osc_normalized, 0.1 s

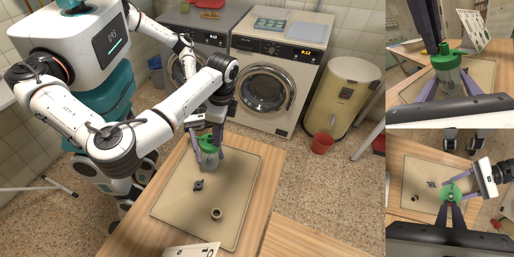R 491 -143 155, 0 0 -100, 16 99 0, 13. L 469 -147 64, 37 -87 -34, -92 -39 0, 66. Base. Camera 520 -623 703, -15 68 -72, 98 18 -4

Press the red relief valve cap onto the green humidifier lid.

[0.000, 0.000, 0.000, 0.000, 0.000, 0.000, 0.57, 0.000, 0.000, 0.000, 0.000, 0.000, 0.000, 0.11, 0.000, 0.000, 0.000]
